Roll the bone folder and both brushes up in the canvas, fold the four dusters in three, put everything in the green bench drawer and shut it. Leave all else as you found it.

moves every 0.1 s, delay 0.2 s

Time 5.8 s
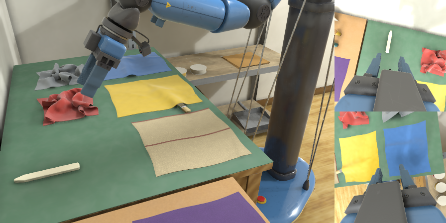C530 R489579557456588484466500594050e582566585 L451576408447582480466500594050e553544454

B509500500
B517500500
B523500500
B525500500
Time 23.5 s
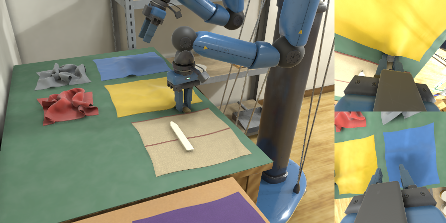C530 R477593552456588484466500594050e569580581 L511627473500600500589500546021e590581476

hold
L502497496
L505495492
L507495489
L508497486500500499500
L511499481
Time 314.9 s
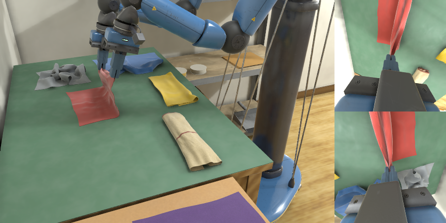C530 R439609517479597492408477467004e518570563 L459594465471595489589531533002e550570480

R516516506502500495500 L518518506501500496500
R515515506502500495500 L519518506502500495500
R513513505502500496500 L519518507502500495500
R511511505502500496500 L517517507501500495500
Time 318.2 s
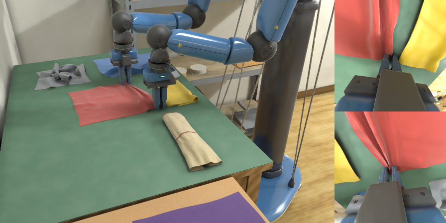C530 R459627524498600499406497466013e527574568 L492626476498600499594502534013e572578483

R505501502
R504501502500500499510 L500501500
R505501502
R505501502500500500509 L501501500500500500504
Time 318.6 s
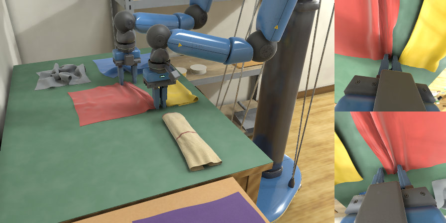C530 R461627525497600499406497466046e529575569 L492626476498600499594502534013e572578483

R505501502 L501502500
R505501502500500500509 L501502500500500500506
R505501502 L502502501
R504502502
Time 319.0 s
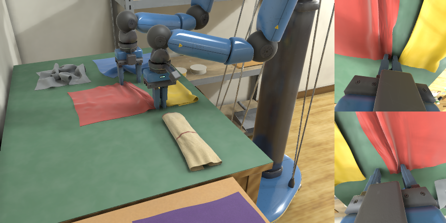C530 R463627525497600499406497466058e531576570 L492627476498600499594502534013e572578483

R503502501 L501501500
hold
hold
R500494500 L500494500
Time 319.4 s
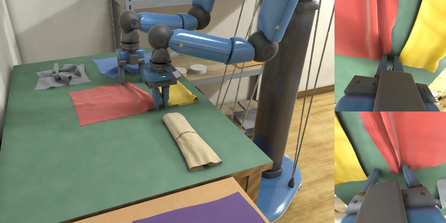C530 R465627526497600499406497466067e532577571 L493627477498600499594502534019e573579483

R500488500501500498497 L499488500500500499500
R499487499 L498486500
R498490498500501499485 L497489500500500499506
R497494498 L492492499
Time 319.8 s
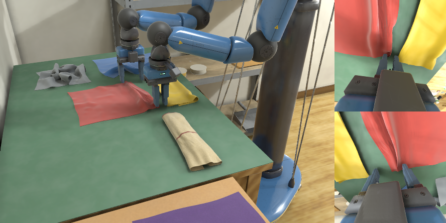C530 R465624526498600499406498466067e532576571 L492623476499600499594501534019e572578483

R495497497500500500472 L486495498500500500510
R493499496 L480497497
R492499495500500500487 L476497497500500500505
R493499496 L476498497
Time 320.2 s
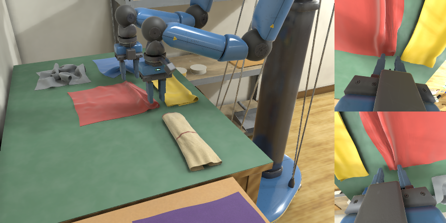C530 R463622525499600499406499466039e530576569 L488621476499600499594501534029e567577483

R494500497 L480499498
R497503499 L486500499
R500507500 L490501499
R501511500 L493502499
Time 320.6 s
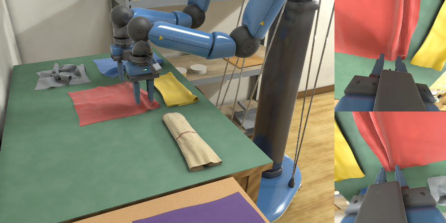C530 R460621523499600499406499466027e527574567 L479620475500600499594501534034e558574482

R501513500 L495503499500500500503
R500510500 L498503500
hold
hold
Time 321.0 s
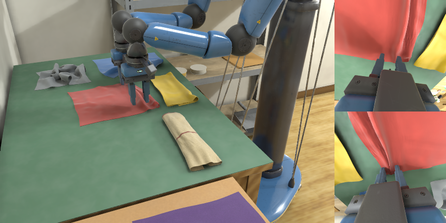C530 R460626523499600500406499466027e527574568 L475621475500600499594500534034e555573482

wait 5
R501502500
hold
R501501501500500500507
R502501501
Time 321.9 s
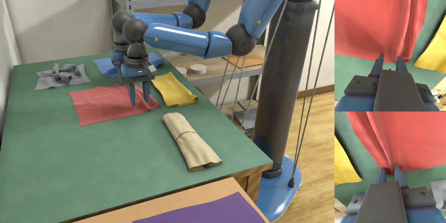C530 R460627523499600499406499466027e527574568 L476621475500600499594501534037e555573482

R504501502501500499513
R505501502
R504501502500500500518
R503501501
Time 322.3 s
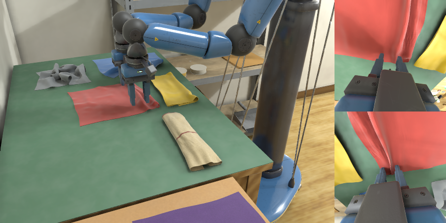C530 R461627524499600500406499466030e528575568 L475621475500600499594501534037e555573482

R504502501500500500506
R504501502
R504501502500500499507
R504501502
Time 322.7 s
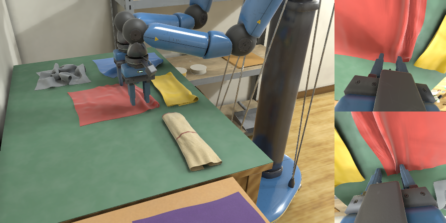C530 R462627524498600500406498466054e529575569 L476621475500600499594501534037e555573482

R504501501500500500507
R504501501
R504501502500500499506
R505501502
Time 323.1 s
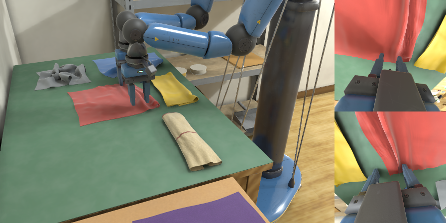C530 R464627525498600499406498466068e531576570 L476621475500600499594501534037e555573482

hold
hold
hold
hold
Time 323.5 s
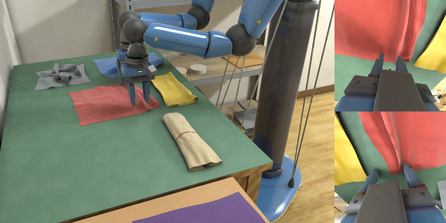C530 R465627525499600499406498466074e532576570 L476621475500600499594501534037e555573482

R500493500501499500497
R501486499501499500496
R500485497
R499488496
R499493492500500500491
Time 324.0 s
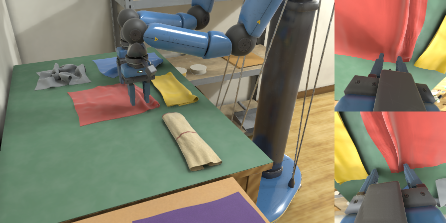C530 R465625525498600500406499466074e531576570 L475621475500600499594501534037e555573482

R500497487500500500483
R500498482
R501498479500500500492
R501499481
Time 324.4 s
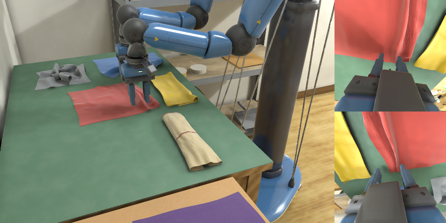C530 R465621522499600500406499466053e530575568 L475621475500600499594501534037e555573482

R501500486
R501504493
R500508499
R500514501
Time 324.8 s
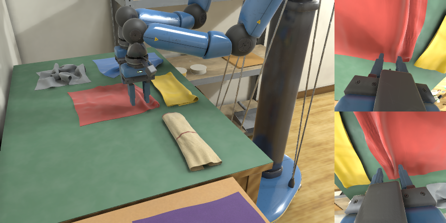C530 R465620514499600500406499465045e527574563 L475621475500600499594501534037e555573482

R500517501
R500511500
hold
hold
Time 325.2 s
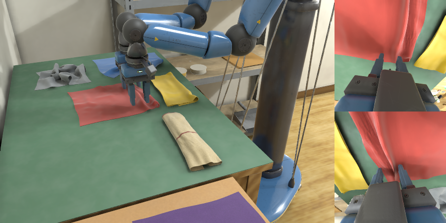C530 R465625513499600500406499466045e528574564 L475621475500600499594501534037e555573482

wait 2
R500501500
R500502500
hold
R500502500
hold
R501503500500500500506
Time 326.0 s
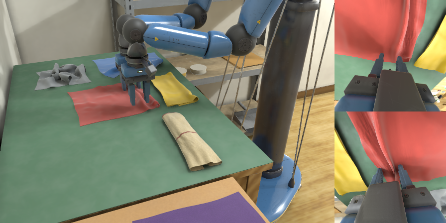C530 R465627513499600500406499465045e528574564 L476621475500600499594501534037e555573482

R502503501
R503502501500500500512
R504503501
R504503502500500500509
R505503502
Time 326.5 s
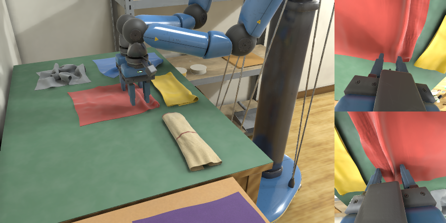C530 R466627513499600500406499465056e528574564 L476621475500600499594501534037e555573482

R505503502500500500506
R504503502
R504503502500500500507
R505503502
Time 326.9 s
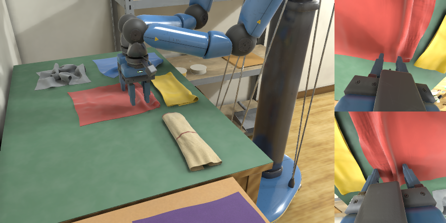C530 R467627514499600500406499466068e529574565 L476621475500600499594501534037e555573482

R505504502500500501506
R504504502
R504504502500500500507
R505503502
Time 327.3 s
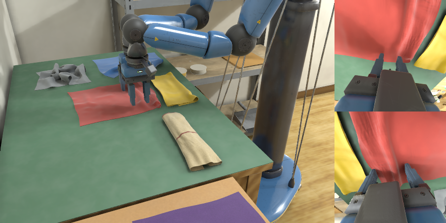C530 R468627514499600500406499466080e530575565 L476621475500600499594501534037e555573482

R504503502
R503504501
hold
hold
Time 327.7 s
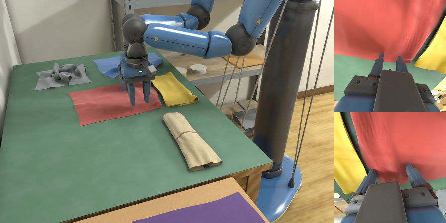C530 R470627515499600500406499466087e531575566 L476621475500600499594501534037e555573482

hold
R500497501500499501497 L498503500500498501496
R499491501500499502490 L497505500500496502500
R495491501499499502485
R491495501500499501479
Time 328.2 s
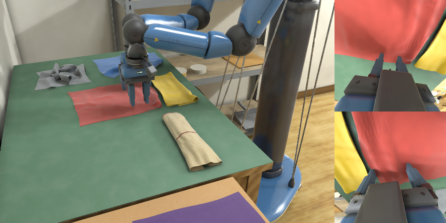C530 R470626515499600500406499465087e531575566 L475622475499600499593501535037e555573482

R485497502500499501500 L500500500500499500500
R482498503500499500486 L500500500
R480499503500499500500
R481499503500498500487
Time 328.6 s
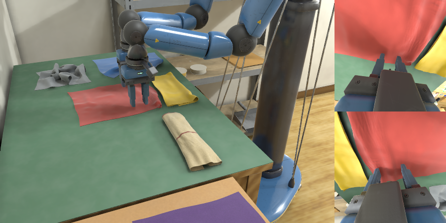C530 R466624516497600500407497464059e529575566 L475623475498600499592502538033e555573482

R485499503
R491500502500499501500
R495502500 L501502500
R498504500 L501505500
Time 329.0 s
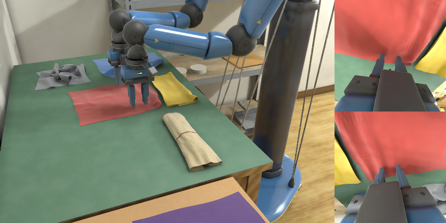C530 R458623517498600500408498462033e524572564 L475623475498600499592502539033e555573482

R500507500 L500508500
R501510501 L500509500
L500506500
R500502500
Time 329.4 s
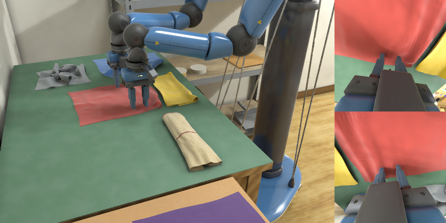C530 R457625517497600500408497461033e523572564 L475625475498600499592502539033e555573482

hold
hold
L500501500
L500502500
R500502500500500500497 L499503500
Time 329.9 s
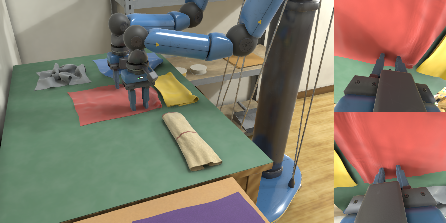C530 R457627517497600500408497461033e523572564 L475626475498600499592502539033e556573482

R500502500500500500509 L499503500
R500502500500500500490 L500504500
L500503500
R500502500500500499496 L500503500500500500494
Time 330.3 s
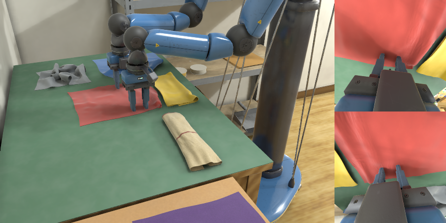C530 R457627517497600500408497461033e523572564 L475627475498600499592502539033e555573482

R500503500
R499503500500500499500 L500503500500500499490
R500503500500500498500 L499502500
R500503500500500498490 L499502500501500499497
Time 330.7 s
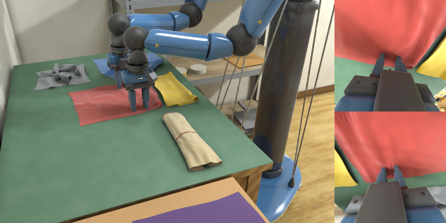C530 R457627517498600500408498461026e523572563 L475627475498600499592502538029e555573482

R500502500500500499490 L499503500
R500503500500500499500 L499503500501501499494
hold
R500503500501500499492 L500503500500500499496
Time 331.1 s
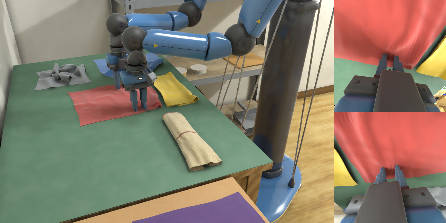C530 R457627517500600500408500461028e522571563 L475627475500600500592500539021e554572482

R500503500501500498500
R501503500500500499495 L500503500501500499493
R501503501500500500495 L501503500501500500494
R501504501500500500500 L501503500500500500495
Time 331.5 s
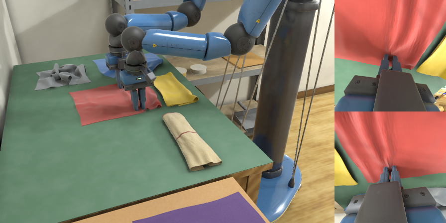C530 R457627517501600501408501461011e521571562 L475627475501600500592499538013e553572482

hold
hold
hold
hold
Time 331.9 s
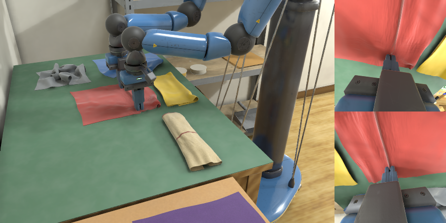C530 R457627517501600500408501461003e521571563 L475627475501600500593499538002e554572482

hold
R500496500499500500500 L499496499500500501500
R498488499499500501500 L498488498499500502500
R495483498499501503500 L497483498499499502500
R495481498499501503500 L496482498499499502500
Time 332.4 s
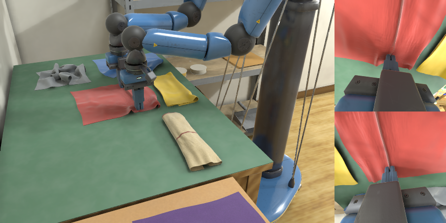C530 R456626517500600500408500461003e522571563 L474626475500600500593500538002e554572482

R495482498499500502500 L495482497499500503500
R494483498499500502500 L494483497499500503500
R492484497499500503500 L493484496499500502500
R491485497499500503500 L492484495499500502500
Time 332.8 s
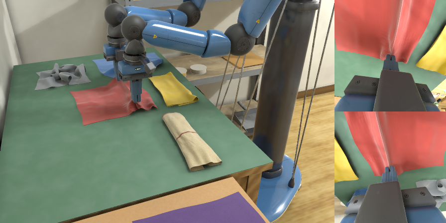C530 R454619516497600498408496462003e521571563 L473619474496600499592504538002e554572481

R490485497499500502500 L491485495499500502500
R489486497499500502500 L490486495499500502500
R488487496 L489487494499500502500
R488488496500500502500 L488488494
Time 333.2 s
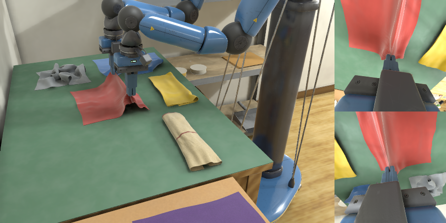C530 R451612515493600497408492462003e519570561 L469612472493600497592508538002e551571481

R487489495 L487489493499500501500
R486490494499500501500 L487490493
R485491494499500501500 L486491493499500501500
R486493495 L486493494
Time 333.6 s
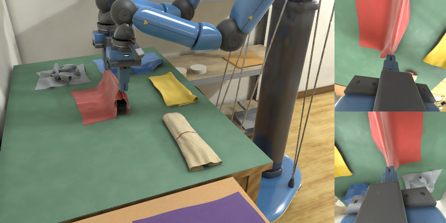C530 R444606513491599496408490462003e515567559 L463606469490599496592510538002e546568480

R491495497 L491495496
R497498500 L498498498500500501500
hold
hold
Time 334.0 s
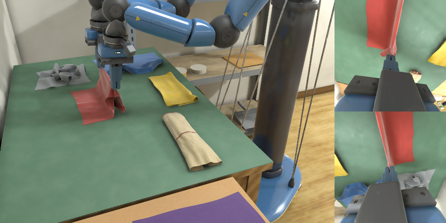C530 R439604511490599495408489462003e511564557 L458603467490599496592511538002e541565479

hold
L500500500
hold
hold
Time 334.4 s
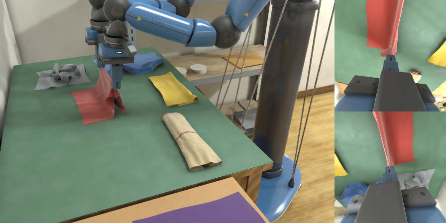C530 R440603511490599495408489462003e510564557 L458603467489599496592512538002e542565479

hold
hold
hold
hold
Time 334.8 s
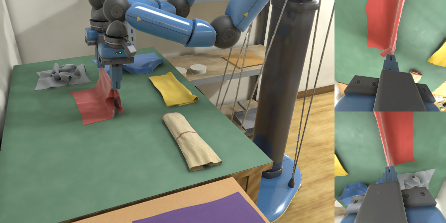C530 R440604511490599495408489462003e510564557 L458604467489599496592512538002e542565479

hold
hold
hold
hold
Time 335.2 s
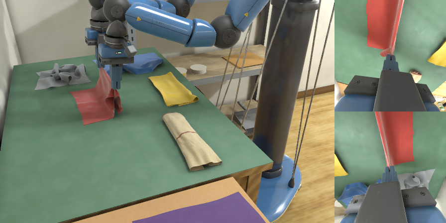C530 R440604511490599495408489462003e511564557 L458604467489599496592512538002e542565479

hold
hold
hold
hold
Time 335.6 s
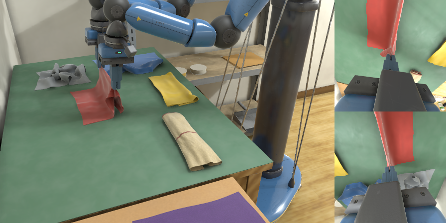C530 R440604511490599495408489462003e511564557 L458604467489599496592512538002e542565479

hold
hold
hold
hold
